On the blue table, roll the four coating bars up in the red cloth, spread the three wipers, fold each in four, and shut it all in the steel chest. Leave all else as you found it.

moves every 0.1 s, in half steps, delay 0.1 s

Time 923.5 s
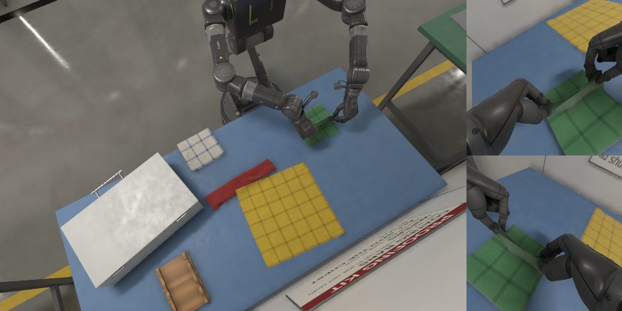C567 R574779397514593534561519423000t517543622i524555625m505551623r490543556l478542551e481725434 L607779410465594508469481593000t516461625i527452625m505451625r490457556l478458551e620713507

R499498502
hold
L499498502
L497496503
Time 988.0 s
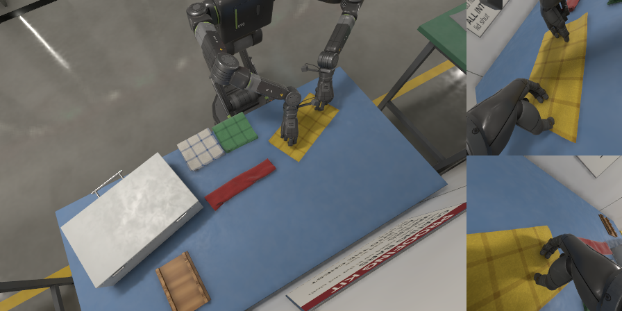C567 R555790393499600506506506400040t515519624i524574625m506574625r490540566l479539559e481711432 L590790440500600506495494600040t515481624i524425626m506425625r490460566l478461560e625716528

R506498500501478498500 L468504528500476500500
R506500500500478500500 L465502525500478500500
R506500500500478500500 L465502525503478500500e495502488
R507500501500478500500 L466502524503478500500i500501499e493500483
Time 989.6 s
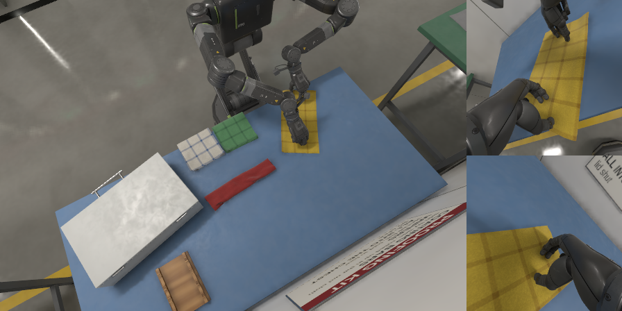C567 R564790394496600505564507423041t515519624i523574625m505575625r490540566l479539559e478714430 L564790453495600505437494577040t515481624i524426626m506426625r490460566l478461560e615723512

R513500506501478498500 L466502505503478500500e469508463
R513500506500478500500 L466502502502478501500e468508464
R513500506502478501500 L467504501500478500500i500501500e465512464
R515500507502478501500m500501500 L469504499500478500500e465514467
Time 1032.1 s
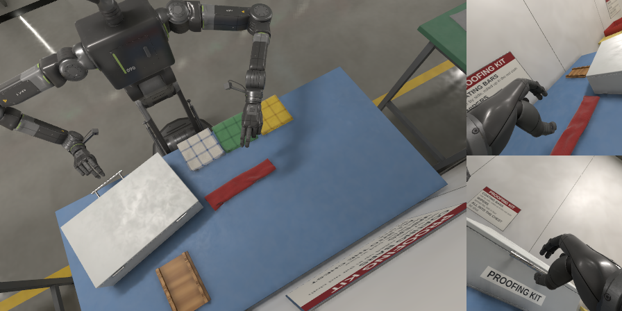C567 R348758340557550435533413462040t515520625i524574626m506574625r490540566l479539560e269692385 L501732364487588454504547588060t515491624i524416625m506416625r490460566l478461559e518702485

R518516476497500497500t500501500i500499500m500499500
R517516477497500497500t501508498i499496499m500496499r500500499l500500499
R514512483t500502500i500497500m500498500l500499500
R512508486t500504499i500497499
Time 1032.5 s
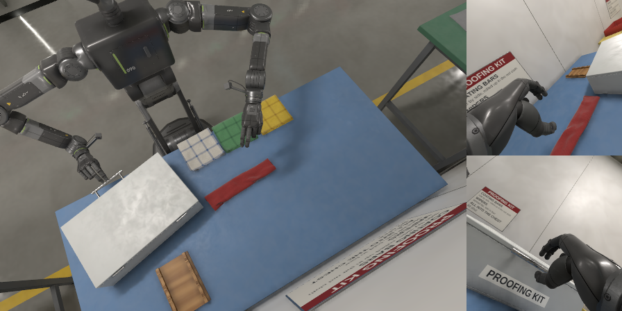C567 R351762335558547434531412464029t515526624i523569625m506570625r490540566l479539559e270699383 L501732364487588454504547588060t515491624i524416625m506416625r490460566l478461559e518702485

R512506489t501513497i499493498m500494498r500500498l500500498
R511506491t500501500i500499500m500499500r500500501l500501500
R507504495t501506499i500497500m500496499r500500499l500501499
Rt499493502i501503501m500501501r500500501l500500501
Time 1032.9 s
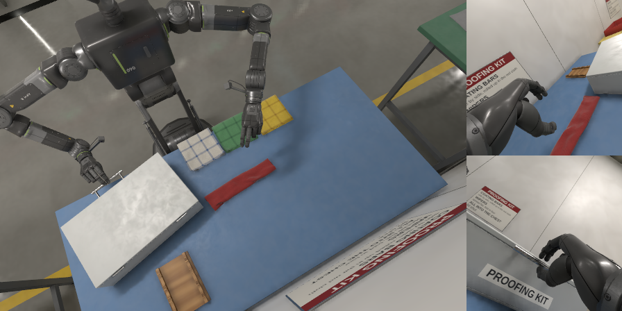C567 R353763333558547434531412465019t515531623i523565625m506566624r490540565l478539559e271701383 L501732364487588454504547588060t515491624i524416625m506416625r490460566l478461559e518702485

Rm500501501
Rt499498501i500500501m500499501
Rt500505500i500497500m500496500
Ri500495500m500495500
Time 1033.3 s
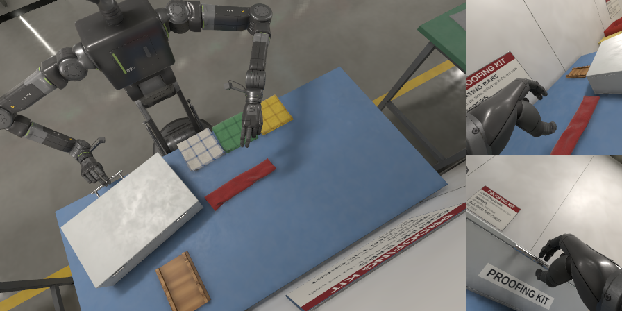C567 R353763333558547434531412465022t515528624i524566625m506566625r490540566l478539559e271701383 L501732364487588454504547588060t515491624i524416625m506416625r490460566l478461559e518702485

Rt500505500i500495500m500495500
Rt500504500i500496500m500495500
Rt500504500i500495500m500495500
Rt500502500i500495500m500495500
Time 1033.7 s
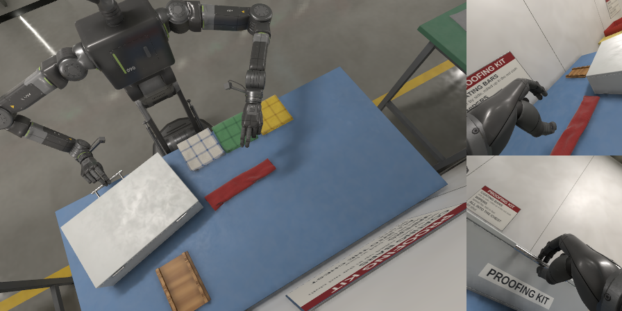C567 R353763333558547434531412464010t515534624i524560625m506559625r490540566l478539559e271701383 L501732364487588454504547588060t515491624i524416625m506416625r490460566l478461559e518702485

R500498500t500499500i500495500m500495500
Ri500495500m500495500
Rt500502499i500499499m500499499
Rt501516495i498494497m499494496r500500499l501500499
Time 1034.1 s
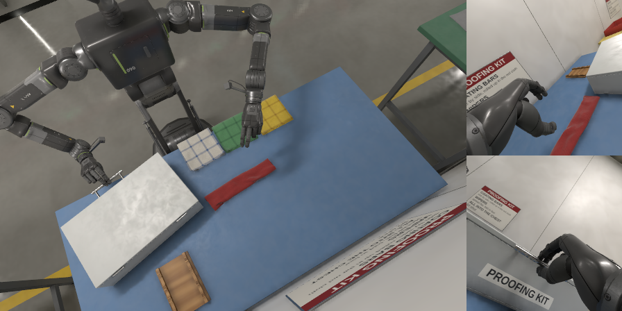C567 R353763333558547434531412465006t515533624i524555626m507555626r490540566l478539559e271701383 L501732364487588454504547588060t515491624i524416625m506416625r490460566l478461559e518702485

Rt503528488i497488494m499488492r500500497l501500497
Rt505535483i496483492m499483490
Rt504533484r500500497l501500497
Rt504531485r500500497
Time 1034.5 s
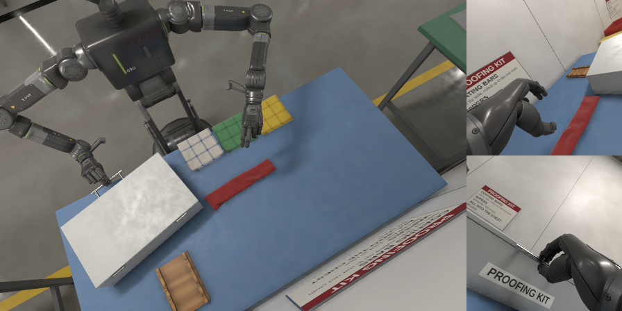C567 R354764332558548434531412464000t515543622i522554624m504551623r491540563l479539556e272702382 L501732364487588454504547588060t515491624i524416625m506416625r490460566l478461559e518703485

Rt503525487i497482492m501487492l500500498
Rm501488493r500500497l500500498
Rt503525487l500500498
Rm500488493r500501497l500501498
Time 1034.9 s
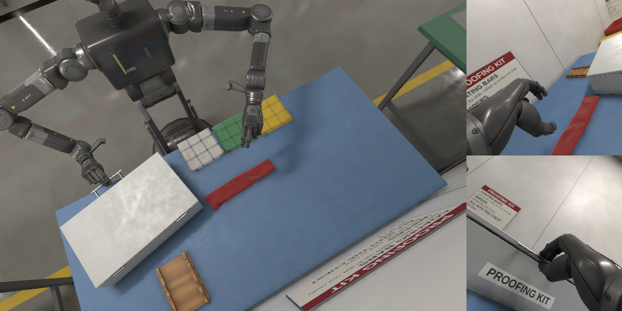C567 R354764332558548434531412464000t516543622i525553625m506550623r491540559l479539554e272702382 L501732364487588454504547588060t515491624i524416625m506416625r490460566l478461559e518702485

hold
hold
Rt501526486i494482491r499501499l500501499
hold
hold
Rt501526487r500501499l500501499
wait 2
R500498503
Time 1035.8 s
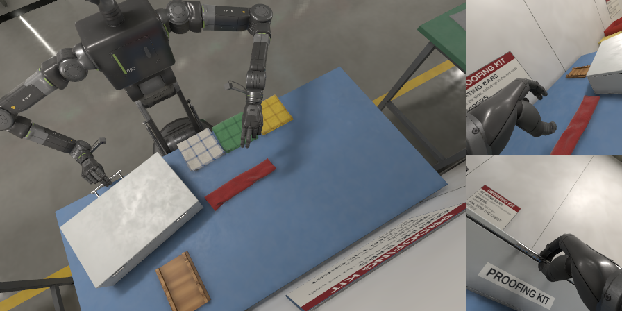C567 R354764332558548434531412464000t516543622i523553625m506550623r490542556l478542551e271702382 L501732364487588454504547588060t515491624i524416625m506416625r490460566l478461559e518702485

R504500498
R504496498
R503488500
R503484500
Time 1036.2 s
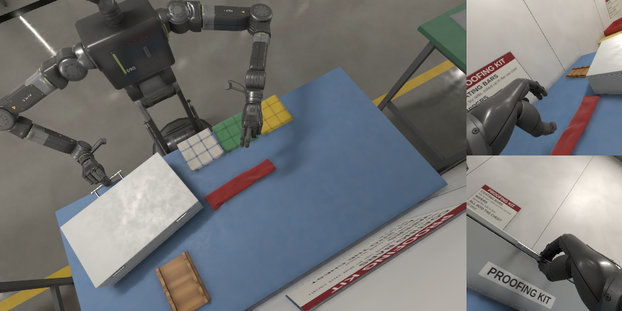C567 R354764331558548434531412464000t516543622i523551624m506548622r490542556l478542551e272703382 L501732364487588454504547588060t515491624i524416625m506416625r490460566l478461559e518703485

R502480501500500500500
R500478500502500501500t501526486i496484492m499489493r500501500
R500476500m499490494
R502472501500500503500i496485493m499490494
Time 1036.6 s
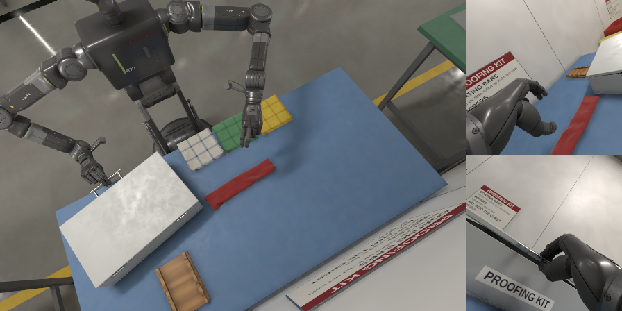C567 R354761331558548434531412463000t516543622i524550624m505547622r490543556l478542551e271700383 L501732364487588454504547588060t515491624i524416625m506416625r490460566l478461559e518702485

R502470501502500504500
R503462500503500503500
R504456498503500503500i497484492
R504448498505500504500t501526487i497483492
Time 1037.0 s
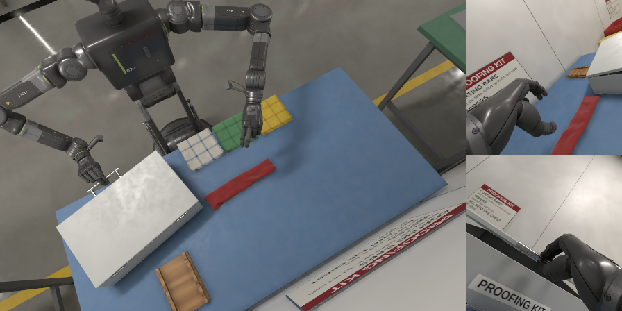C567 R355755331557550435533414462000t515544622i522551624m506546622r490543556l478542551e270693384 L501732364487588454504547588060t515491624i524416625m506416625r490460566l478461559e518702485

R505446497505500504500t504529484i497484492
R507446495505500504500i497485493
R507450495505500504500i496486493m499490494
R506466500i495487494
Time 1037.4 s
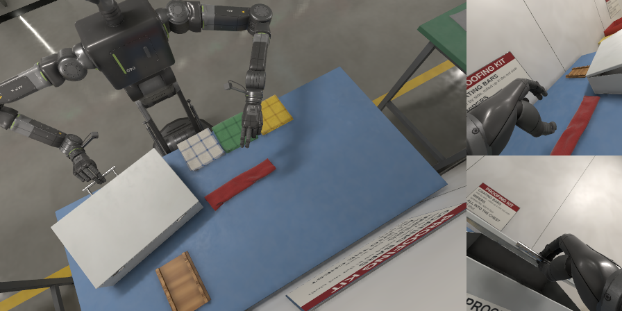C567 R356746329555554437535416459000t516544622i525550624m506546622r490543556l478542551e268685386 L501732364487588454504547588060t515491624i524416625m506416625r490460566l478461559e518702485

hold
Ri496485493
Ri494486493
Rt503528485i496485493
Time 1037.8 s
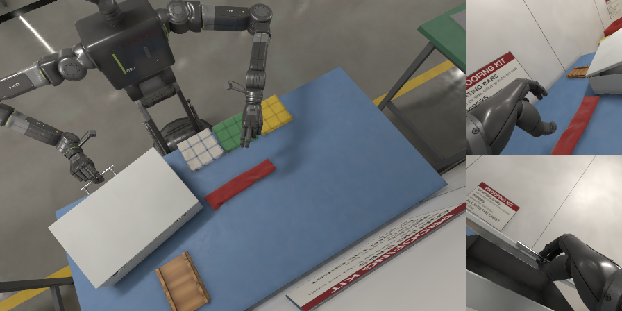C567 R357743329555555437536417458000t515545622i521552625m505545622r490543556l478542551e268684387 L501732364487588454504547588060t515491624i524416625m506416625r490460566l478461559e518702485

Rt504528485i499482492
R497496503i500481491e498504506
Ri499482491e494504510
Ri496484492
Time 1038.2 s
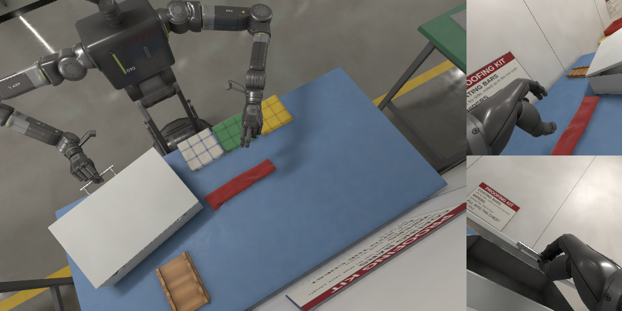C567 R356743328555555437536417458000t516545622i524551625m505545622r490543556l478542551e268684387 L501732364487588454504547588060t515491624i524416625m506416625r490460566l478461559e518702485

Ri495486493
Ri497484493e495506509
Ri499481492
R500490503i497482491
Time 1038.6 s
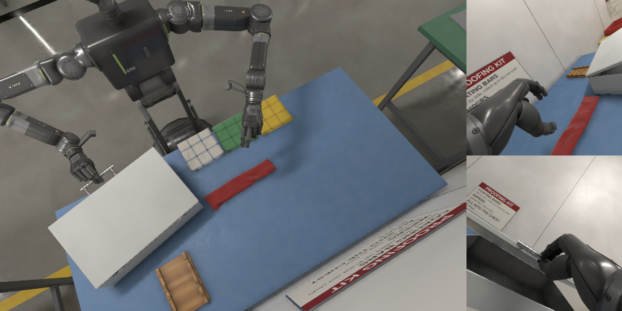C567 R357743329555555437536417458000t516546622i521553625m505545621r490543556l478542551e267685389 L501732364487588454504547588060t515491624i524416625m506416625r490460566l478461559e518703485

R504476498500500503500i498481491e494496513
R509460492502500504500i497483492
R513448491505500504500i495486494
R515442489508500507500t502527485
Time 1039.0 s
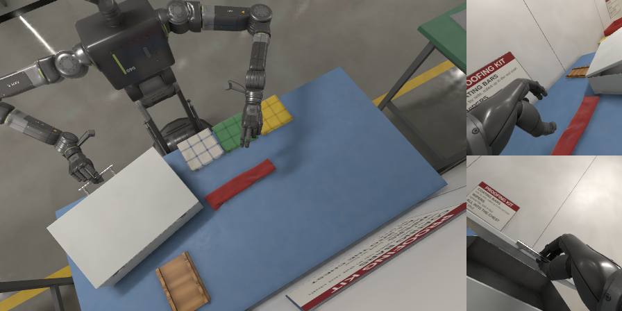C567 R358739327554557438537418457000t516546622i525551625m505543621r490543556l478542551e266684391 L501732364487588454504547588060t515491624i524416625m506416625r490460566l478461559e518703485

R517436483509500508500i495485493
R520432480511500509500i496483492
R522432477511500509500t504527485i498481490
R524432476508500509500i502480491
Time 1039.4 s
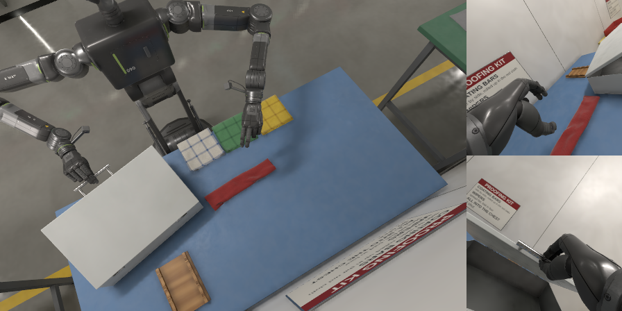C567 R361727323551564442542423452000t515547621i519554626m505544621r490543556l478542551e264680395 L501732364487588454504547588060t515491624i524416625m506416625r490460566l478461559e518703485

R525436474508500509500t504526485
R526438473511500509500
R528438471511500509500
R529440470509500508500i496481491
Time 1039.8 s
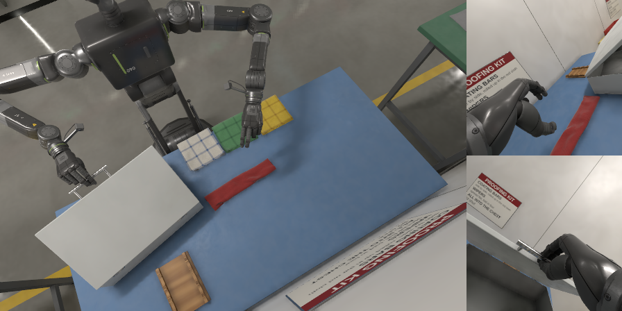C567 R366715317546571447547430446000t516547621i523553625m505543621r490543556l478542551e266679391 L501732364487588454504547588060t515491624i524416625m506416625r490460566l478461559e518703485

R532442469509500508500
R533444468509500508500
R534446466508500507500t504526485i494481490e528596443
R533448465508500507500
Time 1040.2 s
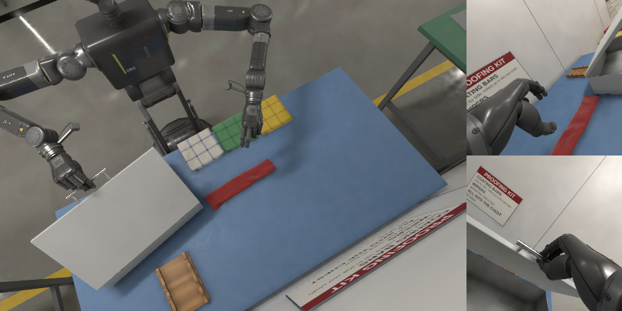C567 R372706310542577452551437442000t517547621i525551625m505543620r490543556l478542551e270687382 L501732364487588454504547588060t515491624i524416625m506416625r490460566l478461559e518703485

R536450465508498507500i494480490
R537452463505498507500t505526485m500494496
R538454462505500507500t503526485i495480490
R540456460505500507500
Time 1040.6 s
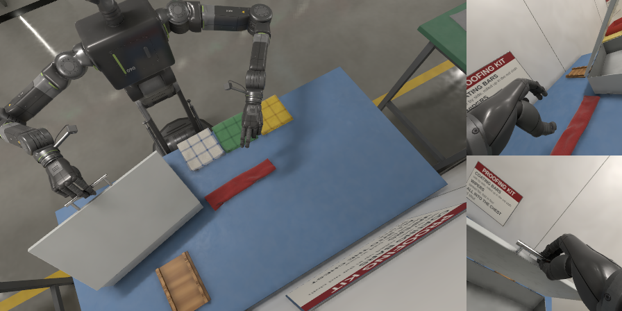C567 R379697302538582457554442439000t516547621i523552625m505543620r490543556l478542551e286707367 L501732364487588454504547588060t515491624i524416625m506416625r490460566l478461559e518703485

R541458459505500507500
R541460459505500504500
R542462457505500504500i495479489
R542464457506500505500
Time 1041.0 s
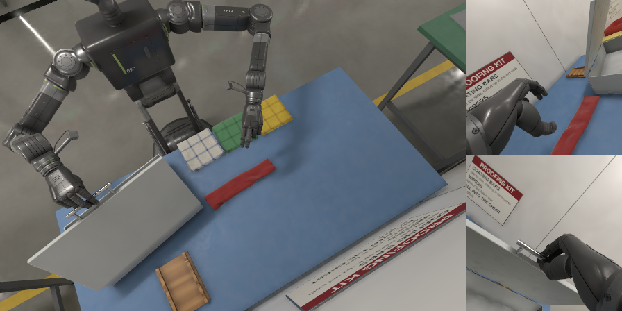C567 R388691293535585461556448436000t516547621i523552625m505543620r490543556l478542551e302708355 L501732364487588454504547588060t515491624i524416625m506416625r490460566l478461559e518702485

R544468456505500507500
R544470456503500505500
R545472454503502503500
R545476454502502501500
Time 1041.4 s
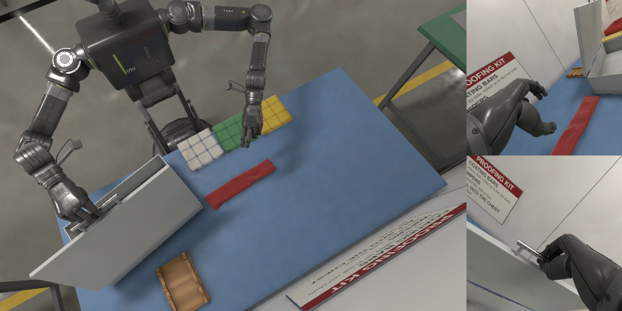C567 R397687283531589465559454434000t516547621i523552625m505543620r490543556l478542551e318703348 L501732364487588454504547588060t515491624i524416625m506416625r490460566l478461559e518702485

R545478454498500499500i495478489
R542480454495500496500i495478488
R528484471
R511486491
